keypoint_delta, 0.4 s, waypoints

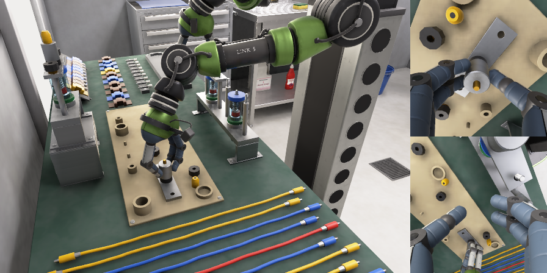R -23 277 799, 2 100 1, 99 -2 -11, 30, tips 0 -24 145, 12 23 146, -12 23 146. L -100 433 559, 0 100 0, -63 0 -77, 21, tips 0 19 145, 12 -18 146, -12 -19 146. Base. Camera 478, -1 53 85, 100 2 0

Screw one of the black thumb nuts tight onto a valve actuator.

R406610470491498494500500504t500498500i500502500m500502500 L531425527509501512491501489t500489496i500509497m500509497 B500500500
